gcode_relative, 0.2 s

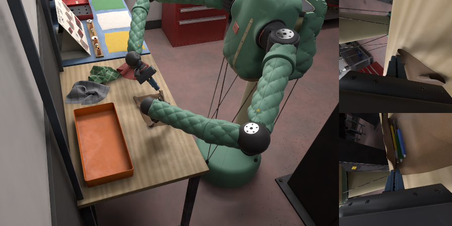R 588 -35 900, -50 59 -63, 78 0 -62, 2. L 589 196 902, -59 -28 -76, 79 1 -61, 2. Base. Camera 966 1176 2011, -25 -65 -72, -95 31 5

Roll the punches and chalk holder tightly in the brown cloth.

T1 G91 G1 X0.0 Y0.1 Z-0.3 A0.0 B0.0 C0.0 S0.0
T2 G91 G1 X0.0 Y0.0 Z-0.3 A-0.1 B0.2 C0.0 S0.3
